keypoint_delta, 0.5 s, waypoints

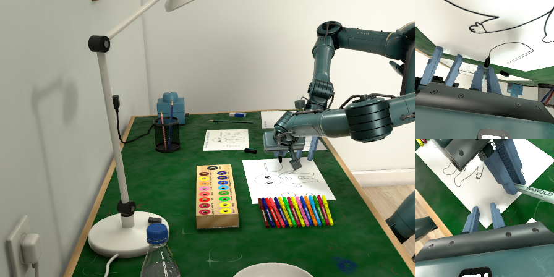R 264 578 1470, -30 82 -49, -85 1 53, 26. L 190 565 1472, -2 64 77, -100 1 -3, 10. Base. Camera 594, -1 33 94, 100 4 0

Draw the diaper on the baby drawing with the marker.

R500503500501500501501500501 L486501517511500500490500499 B500500500
